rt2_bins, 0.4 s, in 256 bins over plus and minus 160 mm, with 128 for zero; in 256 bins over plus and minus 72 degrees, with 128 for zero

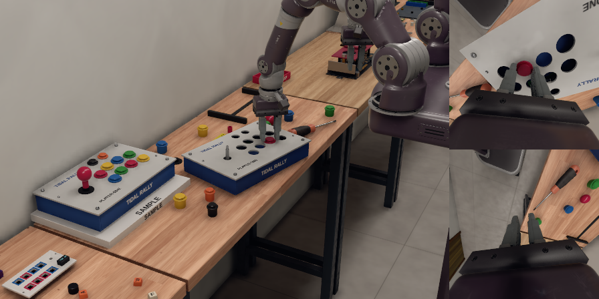R 305 -225 227, 0 0 -100, 87 49 0, 20. L 449 77 77, 0 0 -100, 77 64 0, 32. Base. Camera -302 1646 893, 45 -78 -44, -87 -50 -1

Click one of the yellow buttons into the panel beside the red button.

0 128 128 128 128 128 128 201 128 132 142 128 128 132 168 128 128 128
